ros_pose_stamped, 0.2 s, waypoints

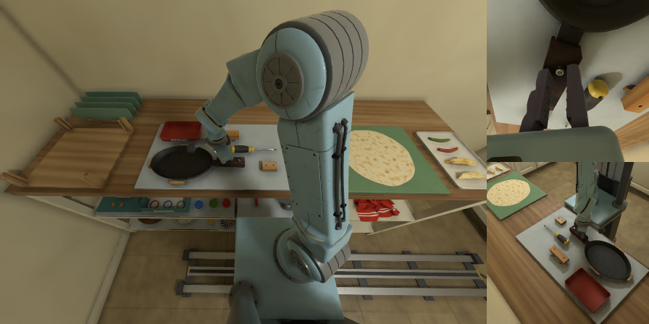R 383 280 75, 0 1 -100, 85 52 0, 17. Camera 11 185 590, 55 0 -83, 1 -100 0
pose: {position: {x: 0.3825, y: 0.2796, z: 0.0750}, orientation: {x: -0.488, y: -0.873, z: -0.002, w: 0.002}}
gripper: {position: 0.0174}

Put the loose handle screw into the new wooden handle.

pose: {position: {x: 0.3835, y: 0.2756, z: 0.0750}, orientation: {x: -0.688, y: -0.726, z: -0.003, w: 0.002}}
